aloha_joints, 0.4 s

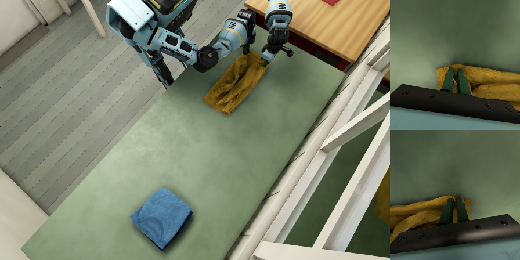R joints 86 -16 -90 77 51 -94 92, 389 167 16, 20 -4 -98, 1 100 -4, 10. L joints 92 32 -83 88 -104 84 55, 517 160 16, -5 -4 -100, -1 -100 5, 9. Torso joints 434. Base. Camera 749 -710 1180, -24 28 -93, 80 60 -3
[1.605, 0.566, -1.453, 1.541, -1.819, 1.466, 0.954, 0.08, 1.507, -0.275, -1.563, 1.340, 0.898, -1.642, 1.606, 0.09, 0.434, 0.000, 0.000, 0.000]

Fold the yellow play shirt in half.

[1.602, 0.557, -1.455, 1.534, -1.823, 1.462, 0.957, 0.06, 1.505, -0.271, -1.565, 1.335, 0.900, -1.643, 1.598, 0.07, 0.434, 0.000, 0.000, 0.000]
